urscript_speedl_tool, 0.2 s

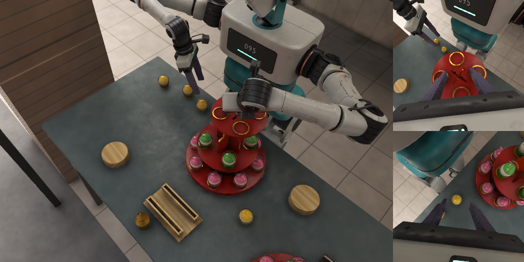R 12 899 898, 29 95 -8, -21 -1 -98, 70. L 136 739 629, 0 85 53, 100 0 1, 72. Base. Camera 1832, 0 80 60, 100 0 0

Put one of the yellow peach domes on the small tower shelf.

speedl(in_tool([-0.245, -0.133, 0.013, -0.03, 0.19, 0.09]), a=5) # right
rq_move(116) # right
speedl(in_tool([0.018, -0.069, 0.086, -0.05, -0.01, 0.10]), a=5) # left
rq_move(143) # left
set_base([0.000, 0.000, 0.00])
